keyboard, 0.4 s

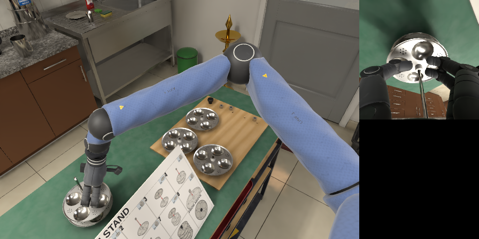R -346 807 480, -27 95 -15, 5 -14 -99, 28, tips 0 -26 159, 15 25 160, -15 24 160. Base. Camera 894, -3 68 74, 100 4 0

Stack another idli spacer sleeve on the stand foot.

> d23 r25 w61 e1
